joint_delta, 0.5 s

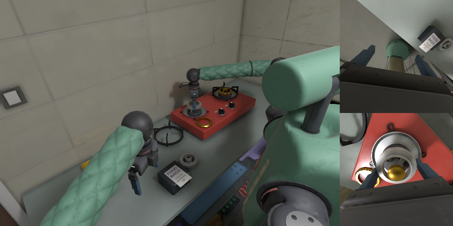R joints 66 91 -69 115 89 -87 3, 577 -618 148, -1 0 -100, 36 -93 0, 99. L joints 99 51 -78 138 108 -98 89, 486 145 319, 0 0 -100, 0 -100 0, 110. Torso joints 634. Base. Camera 193 521 863, 38 -75 -54, -91 -40 -7

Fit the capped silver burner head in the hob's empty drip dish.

R477498486498483534501490 B500500500
